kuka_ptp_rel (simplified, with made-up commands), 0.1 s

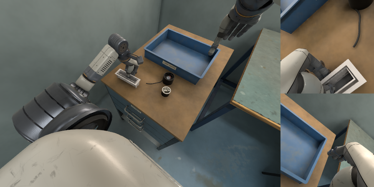R joints 110 7 -93 73 -105 81 -112, 537 48 268, 0 0 -100, 100 0 0, 96, tips 15 -12 123, 21 106 124, 4 106 125, -13 107 122, -28 104 102. L joints 5 42 8 110 44 -100 8, 365 331 23, -36 0 -93, -93 0 36, 0, tips 15 -35 124, 21 -51 124, 4 -51 124, -13 -48 122, -28 -50 110. Torso joints 498. Camera 92 42 513, 40 32 -86, 63 -78 0

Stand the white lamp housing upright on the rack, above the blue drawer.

R: PTP_REL {A1 0.04, A2 0.08, A3 0.02, A4 0.14, A5 0.00, A6 0.03, A7 0.07}
L: PTP_REL {A1 0.40, A2 -0.02, A3 -0.17, A4 -0.21, A5 -0.05, A6 -0.17, A7 0.08}
L: GRIP(6.7)
L: SET_thumb({thumb_x 0.0, thumb_y 2.3, thumb_z 0.1})
L: SET_index({index_x 0.0, index_y -2.5, index_z 0.3})
L: SET_middle({middle_x -0.2, middle_y -2.5, middle_z -0.1})
L: SET_ring({ring_x 0.0, ring_y -2.2, ring_z -0.1})
L: SET_little({little_x -0.5, little_y -2.1, little_z 0.0})
